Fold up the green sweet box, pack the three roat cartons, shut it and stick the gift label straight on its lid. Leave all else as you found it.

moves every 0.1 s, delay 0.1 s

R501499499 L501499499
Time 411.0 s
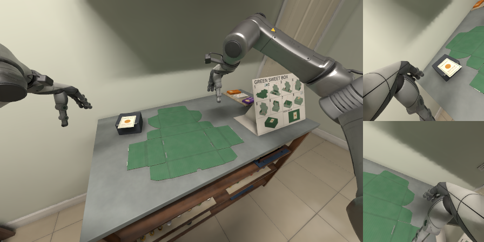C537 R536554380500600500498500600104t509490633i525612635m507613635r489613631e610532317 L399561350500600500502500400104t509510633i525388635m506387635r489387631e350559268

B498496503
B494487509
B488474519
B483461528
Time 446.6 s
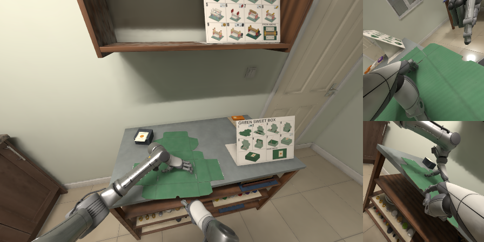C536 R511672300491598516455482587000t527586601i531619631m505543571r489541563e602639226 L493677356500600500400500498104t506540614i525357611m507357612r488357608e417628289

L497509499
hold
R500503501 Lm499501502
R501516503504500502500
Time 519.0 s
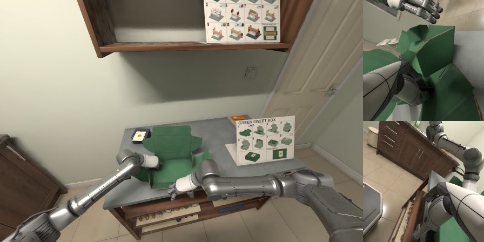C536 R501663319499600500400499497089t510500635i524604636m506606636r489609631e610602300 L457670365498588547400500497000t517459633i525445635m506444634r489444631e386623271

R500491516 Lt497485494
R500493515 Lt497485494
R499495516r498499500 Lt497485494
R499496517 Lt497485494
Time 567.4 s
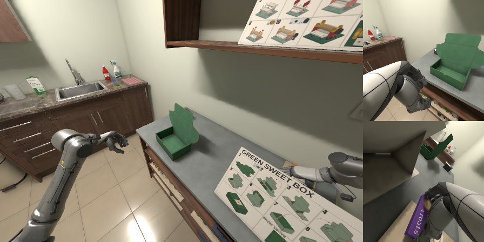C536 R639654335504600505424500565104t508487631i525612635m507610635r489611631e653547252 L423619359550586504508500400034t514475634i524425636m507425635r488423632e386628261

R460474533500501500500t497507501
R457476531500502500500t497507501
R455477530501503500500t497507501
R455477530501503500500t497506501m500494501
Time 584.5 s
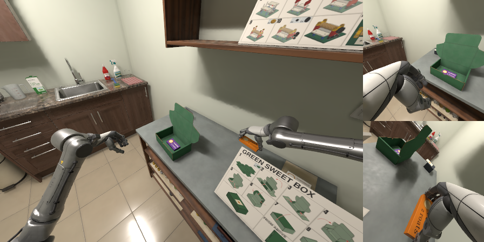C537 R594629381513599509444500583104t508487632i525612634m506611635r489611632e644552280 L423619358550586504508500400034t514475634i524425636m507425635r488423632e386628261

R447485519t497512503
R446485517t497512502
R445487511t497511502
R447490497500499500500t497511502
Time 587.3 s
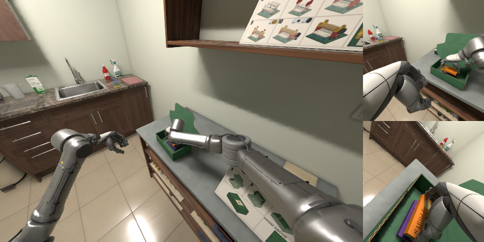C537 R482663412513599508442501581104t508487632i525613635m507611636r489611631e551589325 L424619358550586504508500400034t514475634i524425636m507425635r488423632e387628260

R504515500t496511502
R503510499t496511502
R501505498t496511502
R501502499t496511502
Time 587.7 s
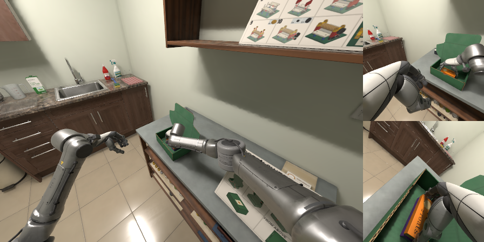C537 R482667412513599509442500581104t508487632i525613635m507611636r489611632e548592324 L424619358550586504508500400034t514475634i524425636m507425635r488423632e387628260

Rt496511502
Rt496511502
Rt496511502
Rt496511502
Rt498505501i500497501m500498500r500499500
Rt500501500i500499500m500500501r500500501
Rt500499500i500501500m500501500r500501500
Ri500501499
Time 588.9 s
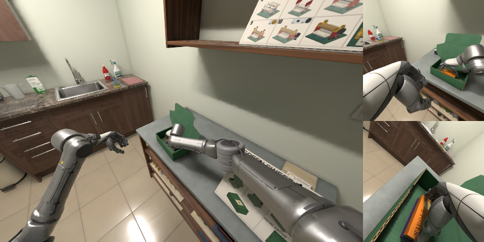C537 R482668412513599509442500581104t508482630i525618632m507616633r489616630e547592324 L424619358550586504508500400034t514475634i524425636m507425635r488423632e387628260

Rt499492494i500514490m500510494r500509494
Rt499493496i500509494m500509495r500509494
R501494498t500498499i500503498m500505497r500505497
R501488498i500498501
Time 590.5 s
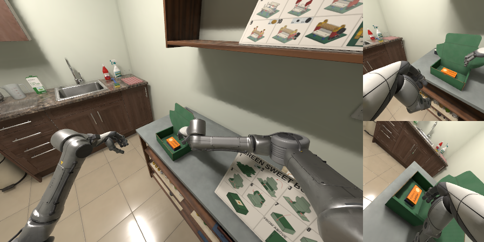C537 R512636379512599511442498581092t509490633i525600635m507597635r489597631e600580319 L423619358550586504508500400034t514475634i524425636m507425635r488423632e387628260

R537484456t501510501i500495500m500495500r500494500
R537484456t502511501i500496500m500496500
R538484458t502510500i500496500m500496500
R540483462t502510500
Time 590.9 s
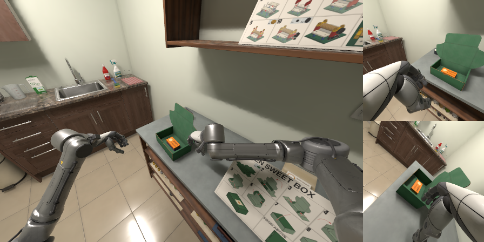C537 R526629362512599510442499581073t511504634i525593636m507593635r489593631e618576309 L423619358550586504508500400034t514475634i524425636m507425635r488423632e386628260

R544485478t500501500e537475473
R547487504t500505500i500495500m500498500
R548490524t500502500i500499500m500500499
R547491533t500501500m500499500
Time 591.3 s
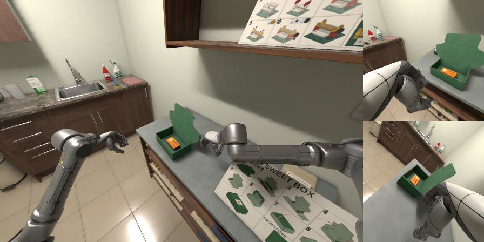C536 R543625363512599510442499581066t512508634i525590636m507591635r489593631e631566299 L423619358550586504508500400034t514475634i524425636m507425635r488423632e386628261

R546490534t500501500i500502500m500501500
R546489533
R546489532500504500500t500502500i500501500
R546490532500509500500
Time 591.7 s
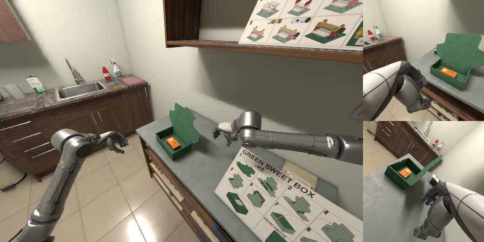C536 R564621379512599508445500583067t512509634i525592636m507592635r489593631e636557293 L423619358550586504508500400034t514475634i524425636m507425635r488423632e386628261

R546493527500514501500e503490497
R546498516500518501500
R547503502499520501500
R548508491500520502500
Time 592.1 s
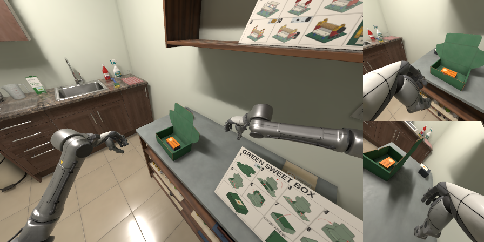C537 R584620384512599504467501595066t512510634i525592636m507592635r489593631e639554289 L423618358550586504508500400034t514475634i524425636m507425635r488423632e386628260

R549511485500520502500
R550512483500520501500
R549511484500520501500
R548512484500520502500
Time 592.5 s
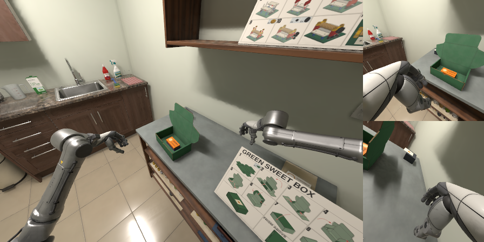C536 R601625378510599501492500600066t512510634i525592636m507592635r489593631e645554278 L423618358550586504508500400034t514475634i524425636m507425635r488423632e386628261

R548511484500519502500
R549511484500519501500e508495483
R549511483500520501500
R548511484500520502500
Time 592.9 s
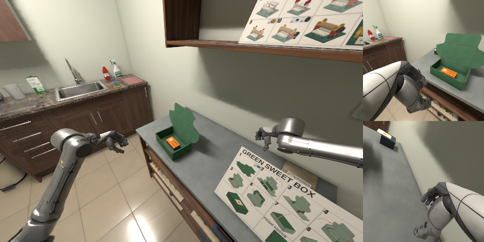C536 R624630371506600498524500597066t512510634i525592636m507592635r489593631e648552270 L423618358550586504508500400034t514475634i524425636m507425635r488423632e386628261

R548512483501520502500
R547513482501519501500
R543516478501519501500
R538520473501520501500
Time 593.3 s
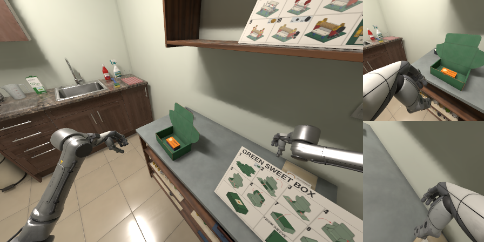C536 R641635365503600498546500589066t512510634i525592636m507592635r489593631e650551263 L423618358550586504508500400034t514475634i524425636m507425635r488423632e386628261

R534524468501520501500
R532525467501520501500
R532525467501519501500
R533527466501518501500
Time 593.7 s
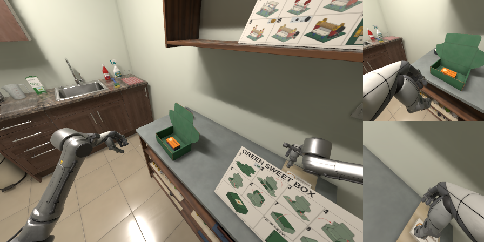C536 R655646352501600499570500572066t512510634i525592636m507592635r489593631e652552256 L423618358550586504508500400034t514475634i524425636m507425635r488423632e386628261

R531525468501515501500
R526521473500509500500
R517513481
R507505490500501500500
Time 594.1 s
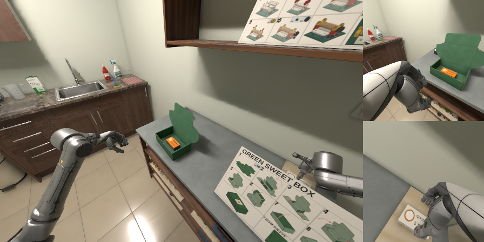C536 R666655341500600500579500561066t512510634i525592636m507592635r489593631e653554252 L423618359550586504508500400034t514475634i524425636m507425635r488423632e386628261

R501500497e500499503
hold
hold
hold
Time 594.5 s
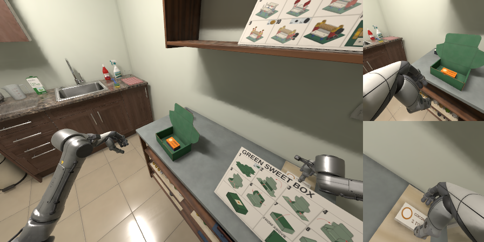C536 R666656341500600500579500561066t512510634i525592636m507592635r489593631e653554252 L423619359550586504508500400034t514475634i524425636m507425635r488423632e386628261

hold
R499514499
R498529500
R498531499
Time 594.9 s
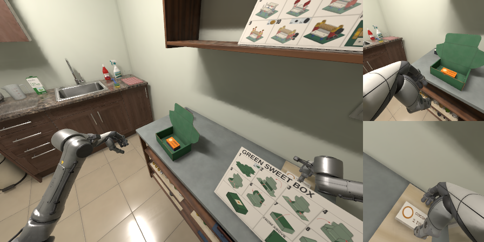C536 R666664341499600500579501561066t512510634i525592636m507592635r489593631e653559253 L423619359550586504508500400034t514475634i524425636m507425635r488423632e386628261

R499521499
R500512499
R499507499
hold
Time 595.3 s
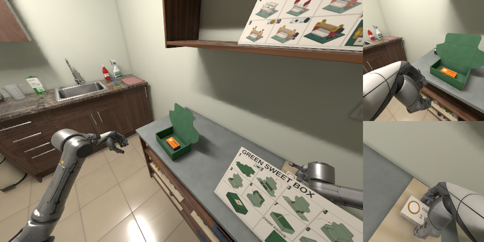C536 R666670341500600500579500561066t512510634i525592636m507592635r489593631e652565254 L423619358550586504508500400034t514475634i524425636m507425635r488423632e386628261

hold
hold
Rt500503500i500497500m500497500r500496500
Rt501504500i500495500m500495500r500495500
Rt501504500m500495500r500495500
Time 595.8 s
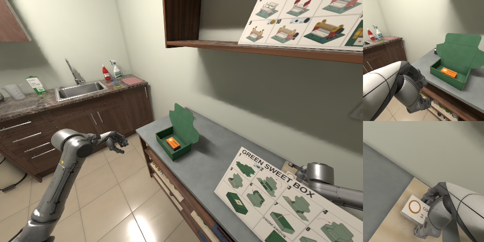C536 R666670341500600500579500561062t512512634i525589636m507590635r489589631e652565254 L423619358550586504508500400034t514475634i524425636m507425635r488423632e386628261

Rt501504500i500495500m500495500r500495500
Rt501504500i500495500m500495500r500495500
Rt501504500i500495500m500495500r500495500
Rt500501500i500499500m500501500r500495500
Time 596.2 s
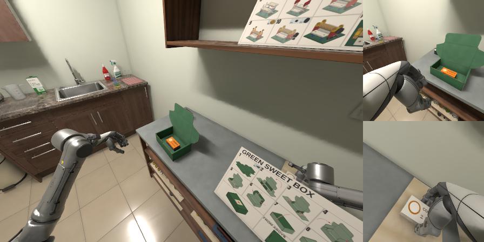C536 R666670341500600500579500561055t512513634i525584636m506585635r489583631e652565254 L423619358550586504508500400034t514475634i524425636m507425635r488423632e386628261

Rt500507500i500498500m500500499r500500501
Rt501512498i500496499m500499499r500499500
Rt501513498i499495499m500497499
R499497499t501513498i499493499m500496500
R499495499t501512499m500495500
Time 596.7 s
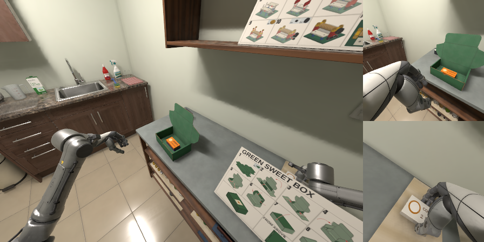C536 R666669341500600500579500561053t513516634i525584635m506585635r489584632e652565254 L423619358550586504508500400034t514475634i524425636m507425635r488423632e386628261

R499489499t500511499
R499482499t500512499
R499482499t500512499m500497499
Rt500512498
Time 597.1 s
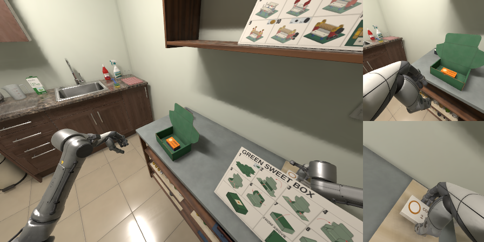C536 R666664341500600500579500561052t513516634i525584635m507584635r489584631e652561253 L423619358550586504508500400034t514475634i524425636m507425635r488423632e386628261

Rt500512498
Rt500512499
Rt500512499
R497492501t500512499
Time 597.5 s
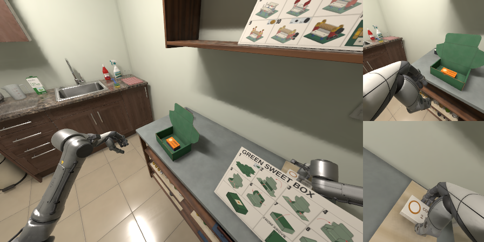C536 R666664341500600500579500561053t513516634i525584635m507584635r489584631e652560253 L423619358550586504508500400034t514475634i524425636m507425635r488423632e386628261

R493480505t500512499
R486469511500498500500t500512499
R478463517500496500500t500512499
R471463523500493500500t500512499
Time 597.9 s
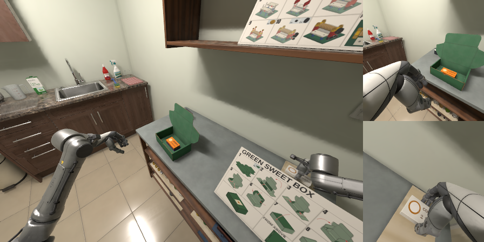C536 R660652347500600500577500564053t513516634i525584635m507584635r489584631e652555254 L423619359550586504508500400034t514475634i524425636m507425635r488423632e386628261

R466467526500490500500t500512499e498491513
R463471528500488500500t500512499e497495516
R462472529500487500500t500512498
R460474527500487500500t500512498
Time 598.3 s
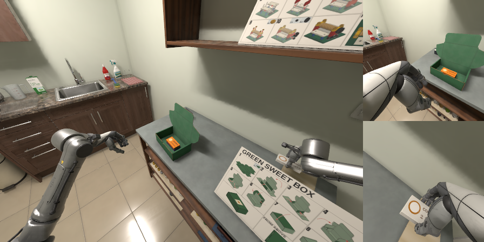C536 R647641357500600500567500574052t513516634i525584635m507584635r489584631e651552259 L423619358550586504508500400034t514475634i524425636m507425635r488423632e386628261

R458477525500487500500t500512499
R455481522500487500500t500512499
R452484521500487500500t500512499
R450487519500487500500t500512499
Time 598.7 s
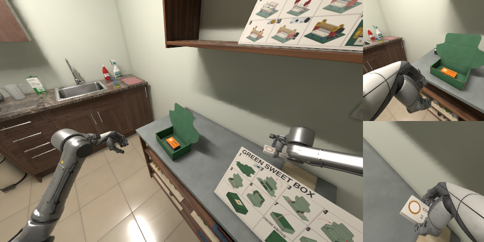C536 R629634367500600500552500585053t513516634i525584635m507584635r489584631e649554267 L423619358550586504508500400034t514475634i524425636m507425635r488423632e386628261

R450488518500487500500t500512499e491508524
R450488518501487501500t500512499
R450488519501487501500t500512498
R450488518500487500500t499512498
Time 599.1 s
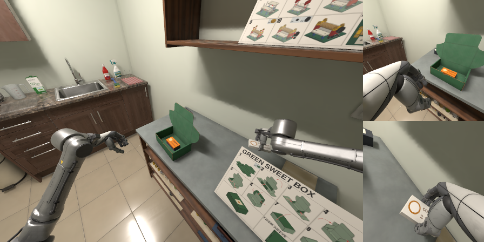C536 R606628376500600500533500594052t513516634i525584635m507584635r489584631e646557276 L423618358550586504508500400034t514475634i524425636m507425635r488423632e386628261

R450488518500487500500t499512498
R450488518500487500500t499512499
R450488518500487500500t499512499e481504531
R450488518501487500500t499512499
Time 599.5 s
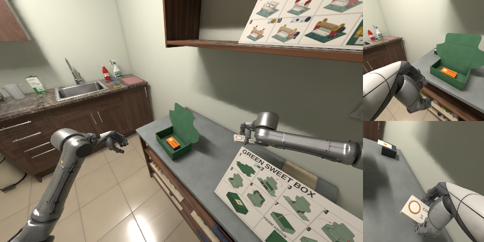C537 R588625383500600499517501599053t513516634i525584635m507584635r489584631e639561288 L423618358550586504508500400034t514475634i524425636m507425635r488423632e386628261

R451487519501487501500t499512499
R455490516500488501500t499512499
R463490514500490500500t499512499
R475493509501493500500t499512498i500494499
